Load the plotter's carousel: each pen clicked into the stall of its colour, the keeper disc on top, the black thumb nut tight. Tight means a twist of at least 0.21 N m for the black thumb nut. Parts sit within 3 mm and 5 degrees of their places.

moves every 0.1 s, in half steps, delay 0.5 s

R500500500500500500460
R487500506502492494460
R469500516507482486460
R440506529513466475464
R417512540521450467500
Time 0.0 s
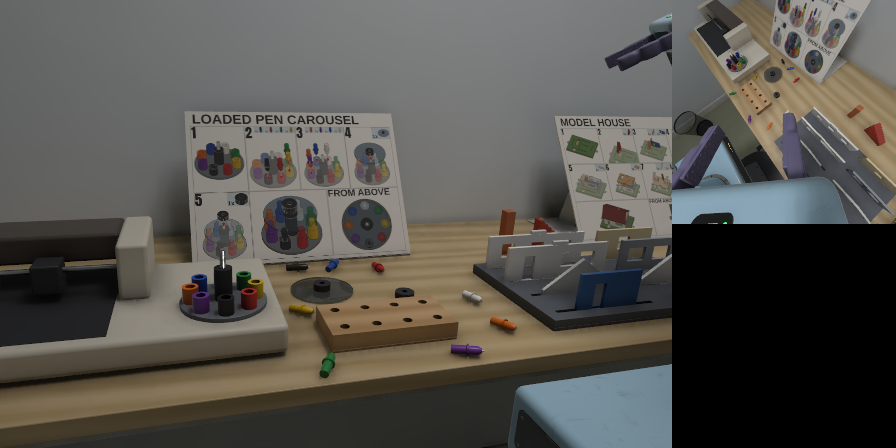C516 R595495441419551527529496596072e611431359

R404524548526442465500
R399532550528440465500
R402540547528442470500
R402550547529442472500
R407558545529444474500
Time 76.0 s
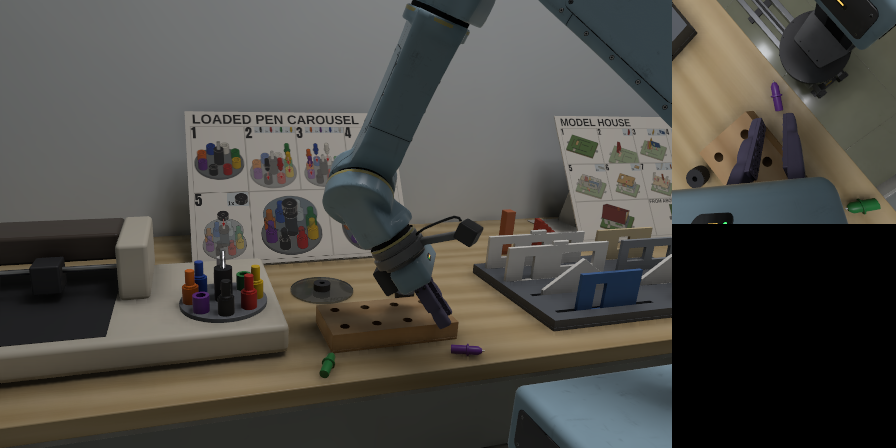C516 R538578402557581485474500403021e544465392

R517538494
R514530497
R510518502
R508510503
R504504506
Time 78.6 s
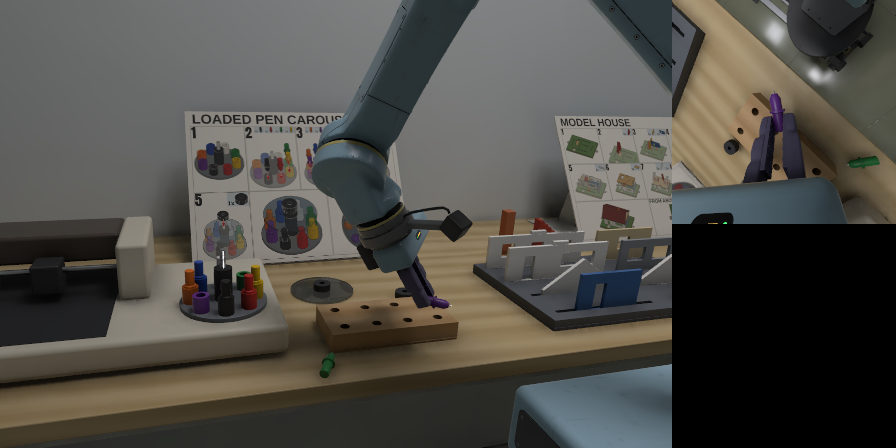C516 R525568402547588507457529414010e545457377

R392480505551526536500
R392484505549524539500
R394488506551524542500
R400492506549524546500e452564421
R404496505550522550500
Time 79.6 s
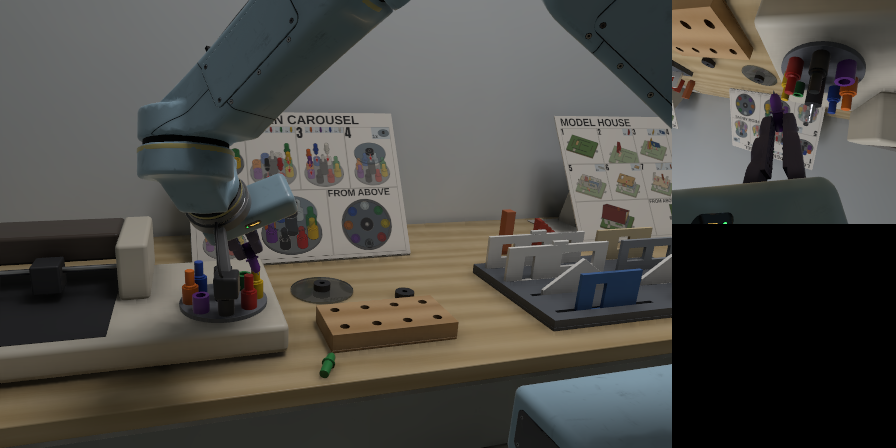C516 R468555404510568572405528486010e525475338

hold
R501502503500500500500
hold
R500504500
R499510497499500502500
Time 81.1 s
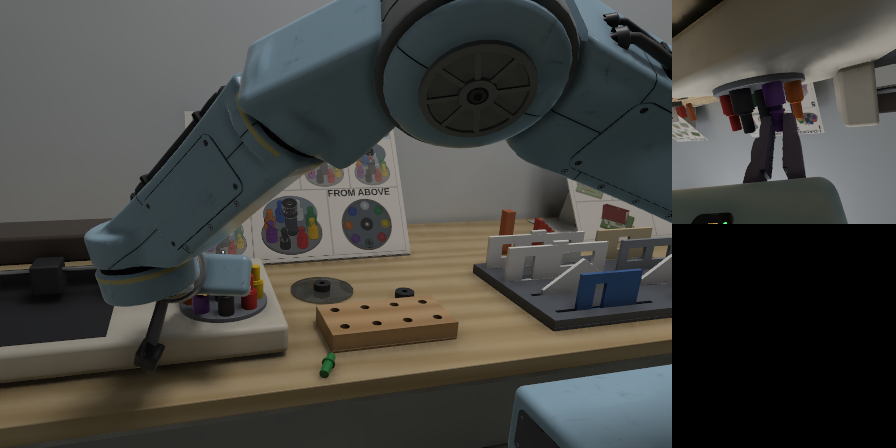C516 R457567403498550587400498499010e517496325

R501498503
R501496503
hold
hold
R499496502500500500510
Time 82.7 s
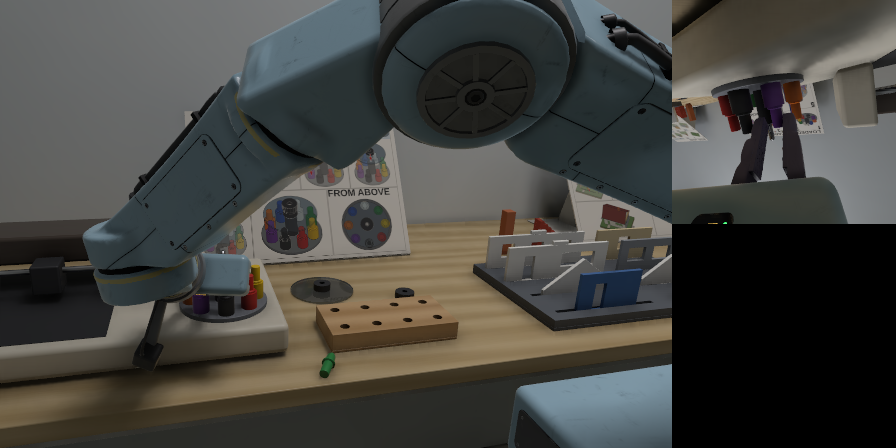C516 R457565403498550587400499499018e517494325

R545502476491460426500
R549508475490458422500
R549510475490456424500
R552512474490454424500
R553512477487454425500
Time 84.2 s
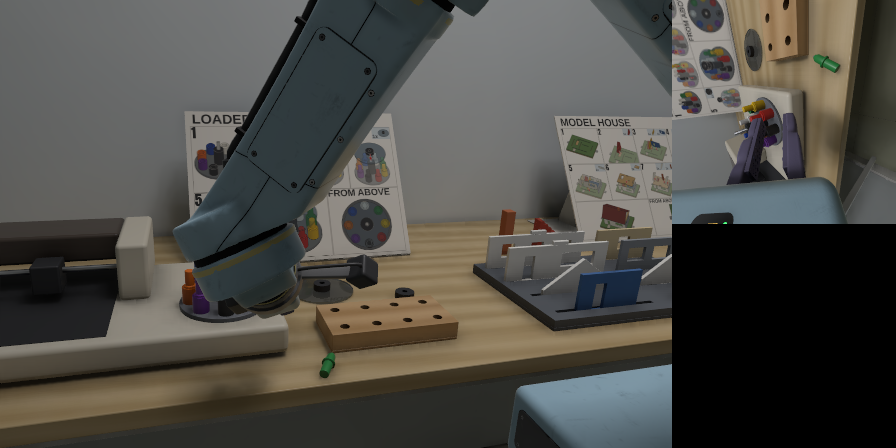C516 R490566385511563577547565440021e532468332

R514538503487468461500
R507528505493482478500
hold
R500502500
hold
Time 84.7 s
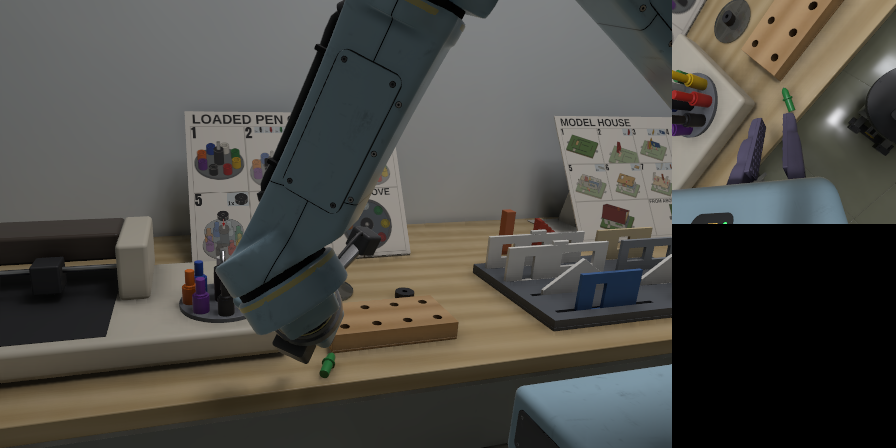C516 R499575382517568572594510468021e530468338

hold
R503516510
R508532520500498500500
R508536524
R505530521
R502522518
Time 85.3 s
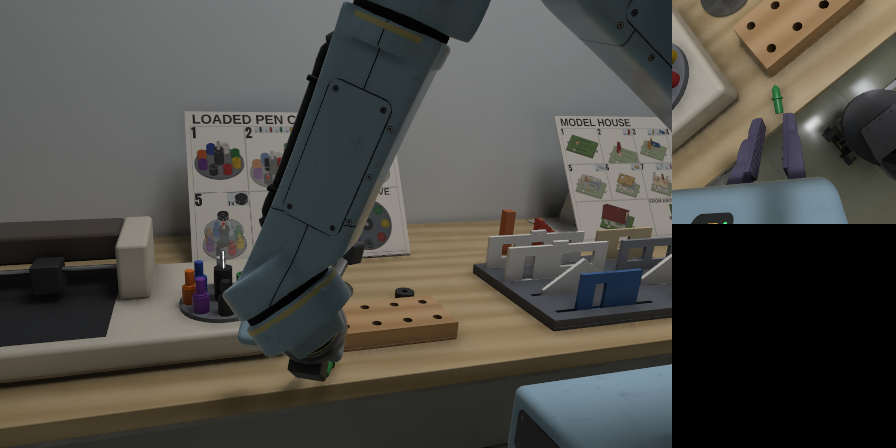C516 R500578383518568571597500475021e528471339

R498514512
R495506507
R494502504
R496500501
R498500499
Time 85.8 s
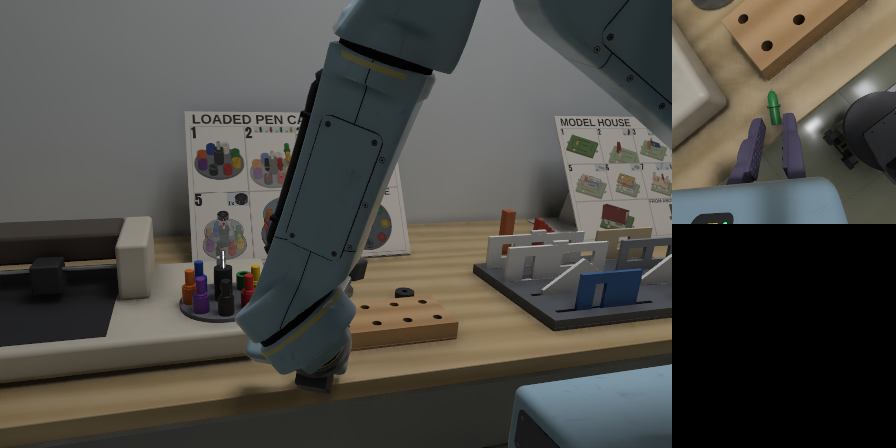C516 R502586388518568571597500476021e524476341

hold
R500500500500500500479
hold
hold
hold
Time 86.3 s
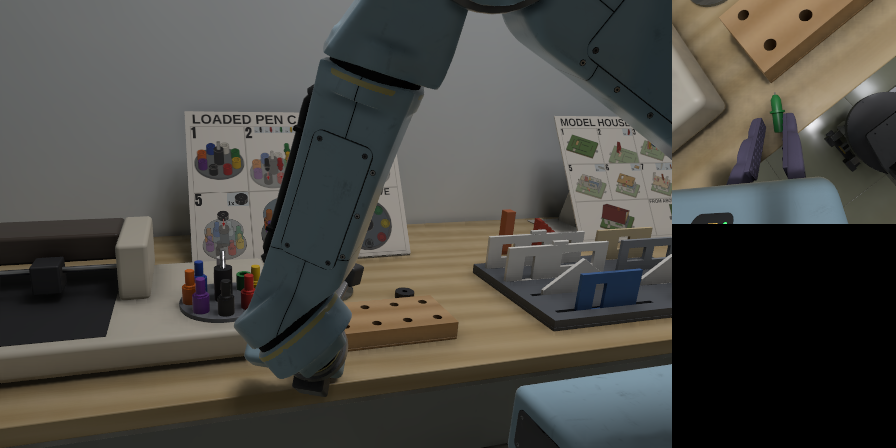C516 R501587389518568571597500476021e523477341

hold
hold
hold
hold
R500474500
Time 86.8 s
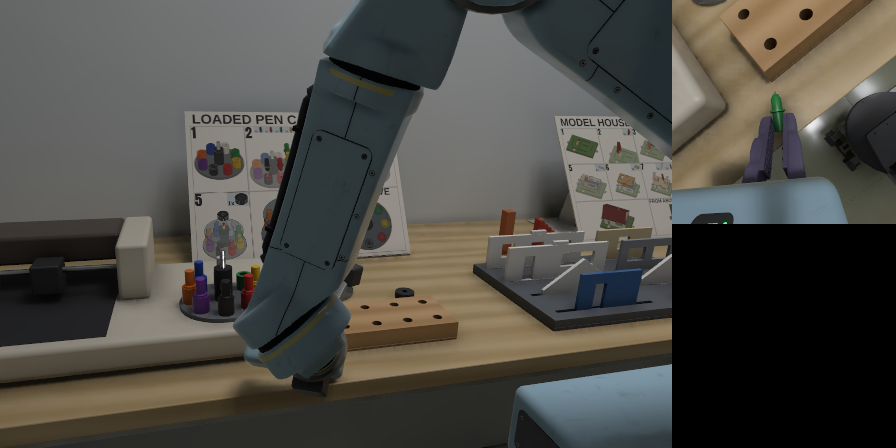C516 R501587389518568571597500476011e523477341

R499444502497502501500
R496412505492504504500
R491394512485506505500
R486384516476510506500
R479384522469514510500
R474394529462518516500
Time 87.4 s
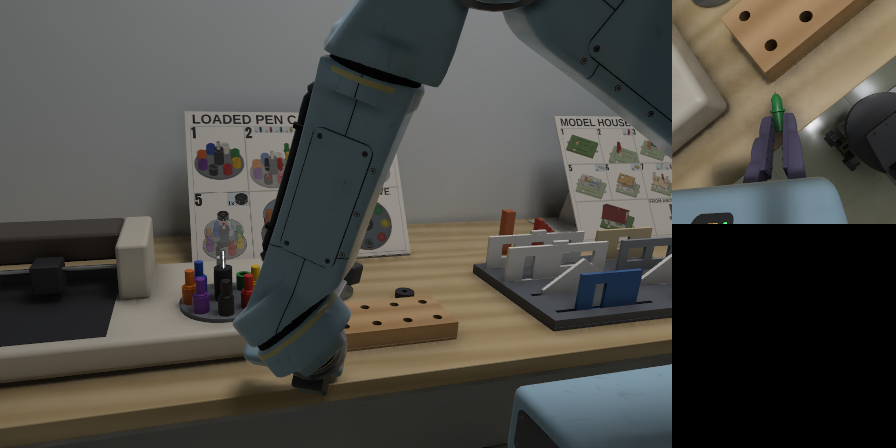C516 R500583389517568571597500476010e526472342

R471402534457522518500
R465414538454524521500
R457426542452524525500
R456446546451526529500
R452464549450530531500
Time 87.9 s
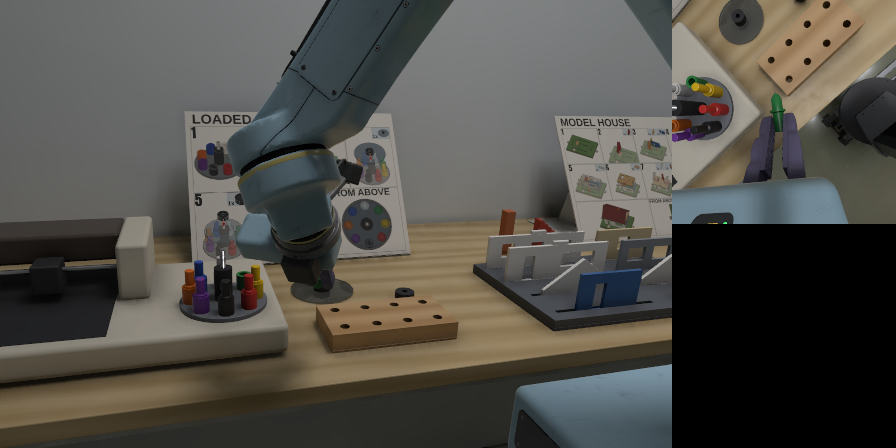C516 R497554393517582554595501467010e546452357

R452484550448532536500
R452506550449530541500
R455526547453530542500
R458544544454530543500
R463560538459528542500e514544590
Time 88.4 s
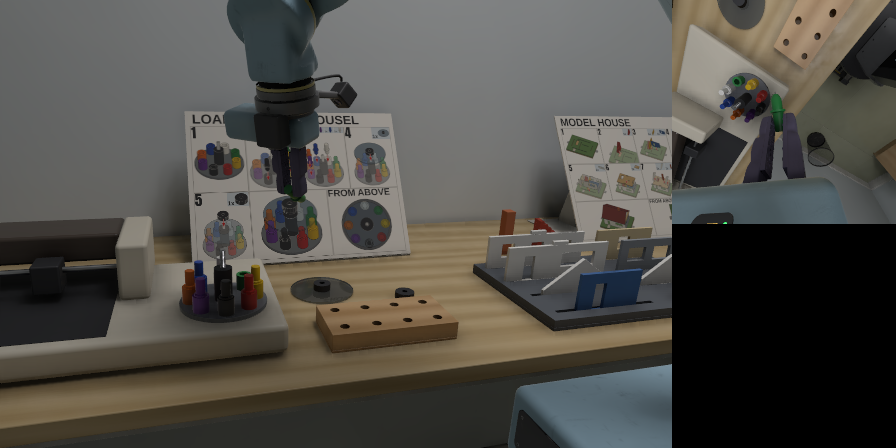C516 R488535403506599516586503449010e555448372

R469572531463526542500
R477584521468522540500
R487586517474520535500
R492572510481514523500
R497552503489508513500
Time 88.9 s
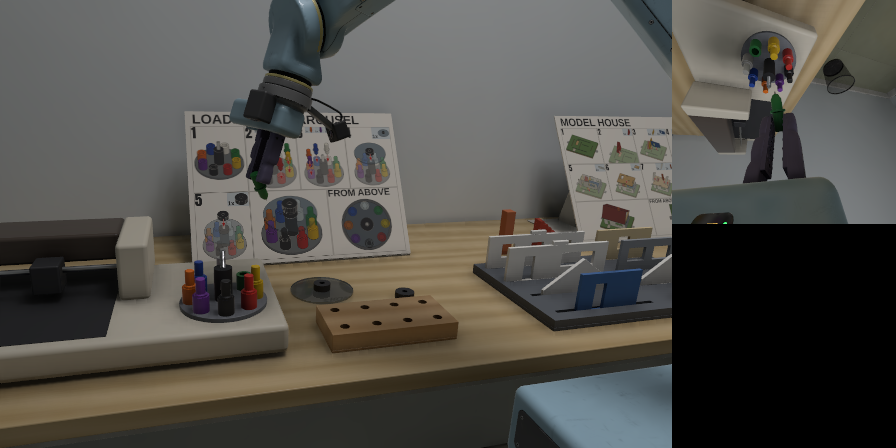C516 R475538416465589472566502425010e559458400

R499530497
hold
hold
hold
hold
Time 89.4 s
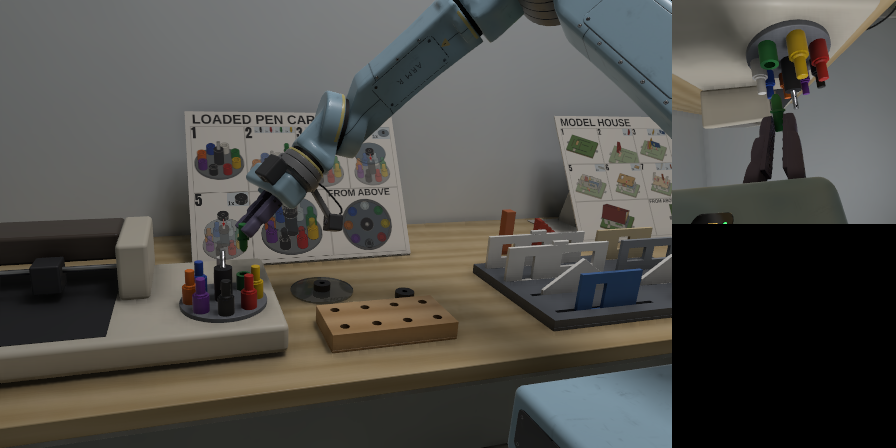C516 R470558421437567461552500415010e564474423

R500502500
R500504500
hold
hold
hold
R501512503
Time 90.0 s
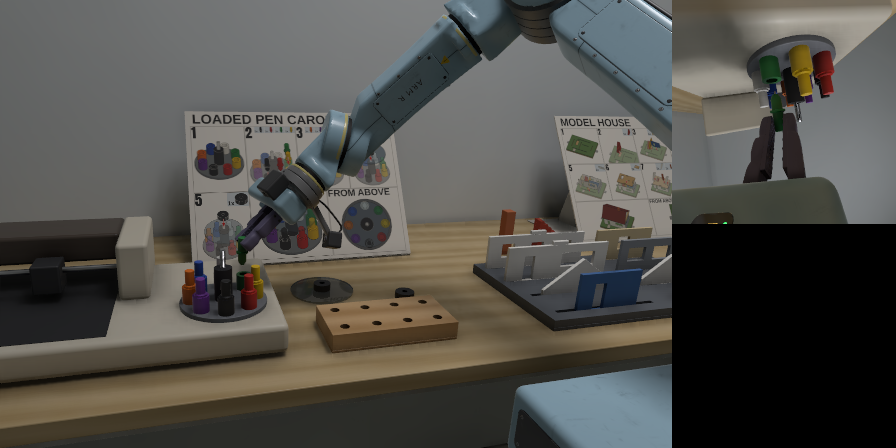C516 R470560421435566461551500414010e565475424

R503522503
R503526503
R502524501
R500524500
R500524500
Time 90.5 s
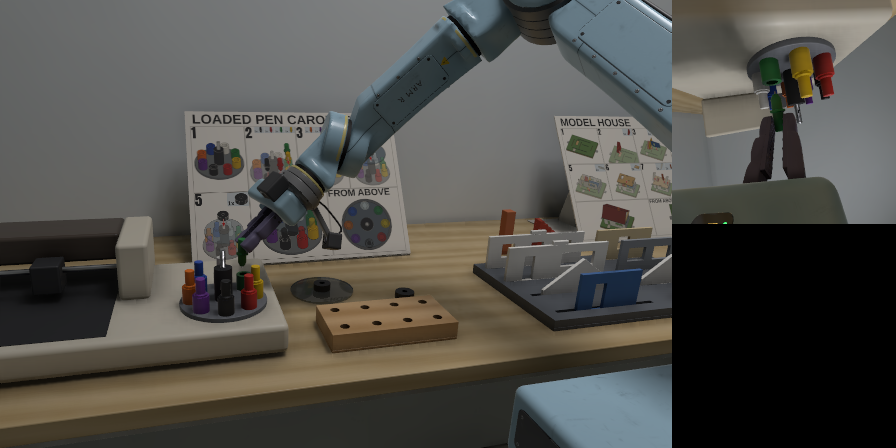C516 R470562421435566461551500414010e565476424

R500520500
R500522500
hold
R500518500
R500508500
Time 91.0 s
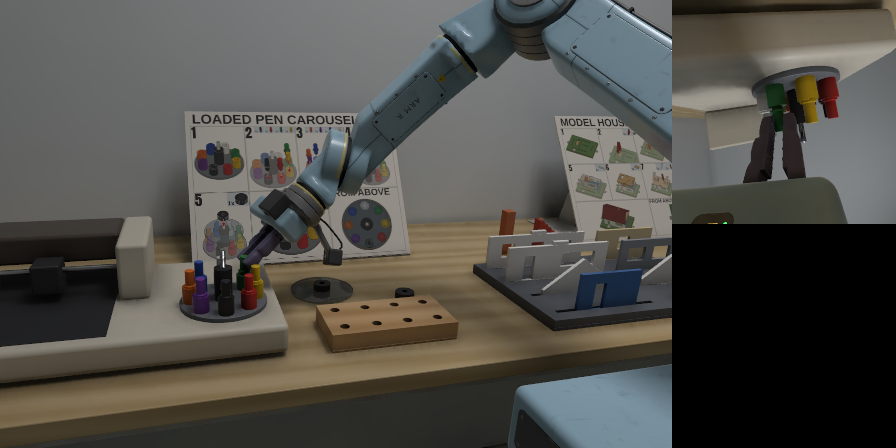C516 R470568422435565461551500414010e564481428

R500498500
R500496500
hold
hold
R500496500499500502510
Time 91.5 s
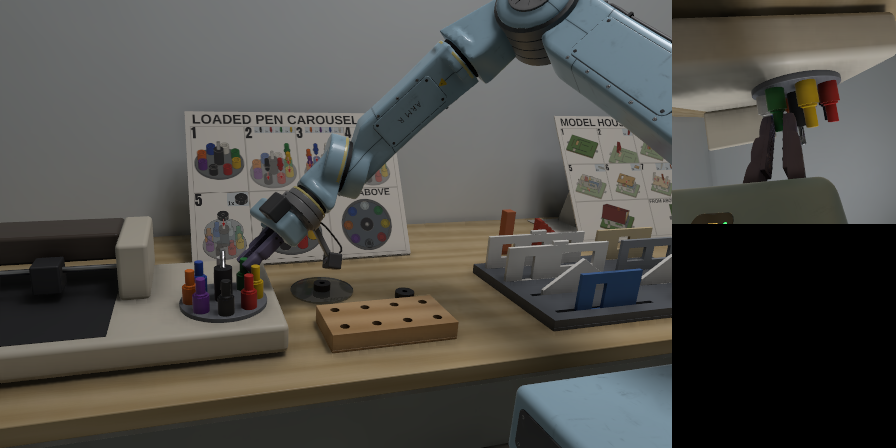C516 R471568422435565461551500414010e565482428

R502496501499500502508
hold
hold
R500498500
R503496497
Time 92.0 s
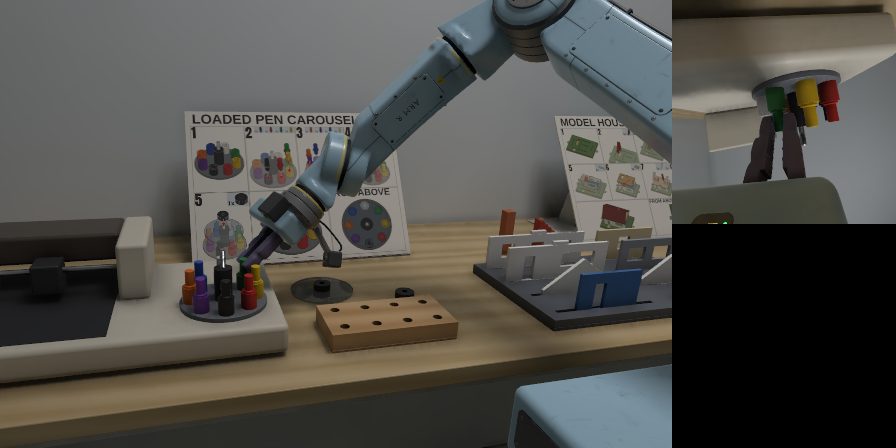C516 R470568421435566461551500414011e564481427

R507486498
R510470502e508472484
R518460509508496496500
R526462516522486491500
R533476525540472485522
R541492532554458479500
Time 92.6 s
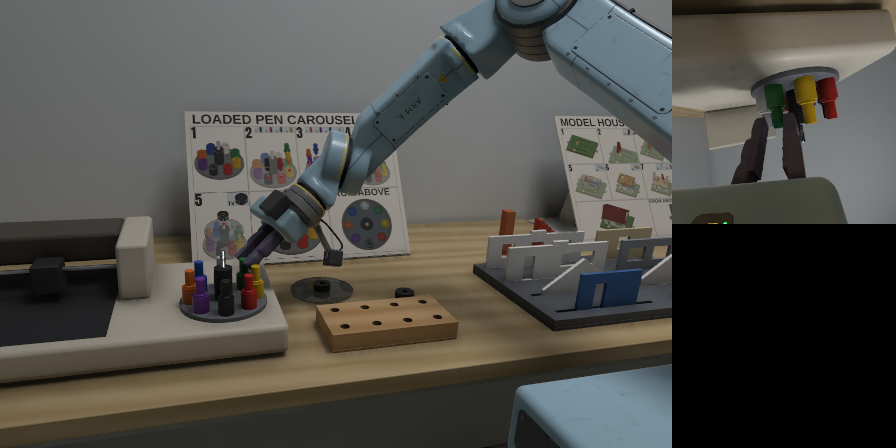C516 R471567421435565461551500414018e565479427

R548502539563446478500
R551508542564440481500
R553514547562436482500
R555518548560430481500
R553522547557430485500
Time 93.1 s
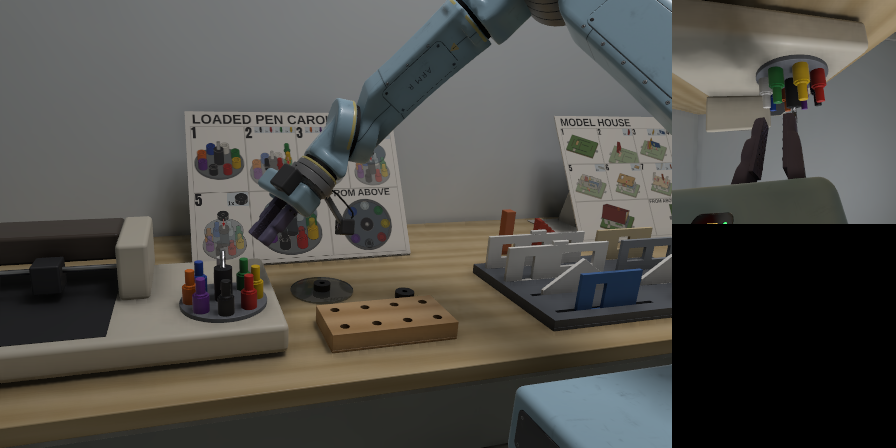C516 R478559426446578468564513424021e564466415

R551526546556426486500
R549530546555426490500e497490486
R542534541553426494500
R534538534548432496500
R526544529545440499500
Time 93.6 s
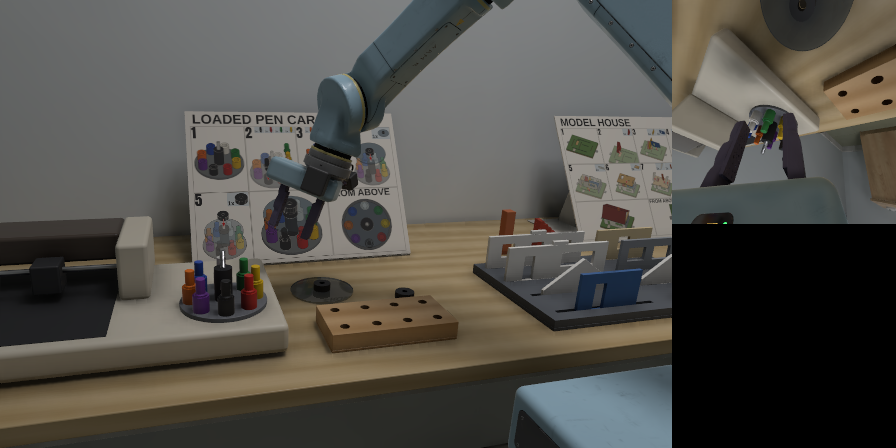C516 R492561438472596496595528487040e562461407

R513544522536454500500
R502536511523472502500
R500524506510486502500
R499510502
hold
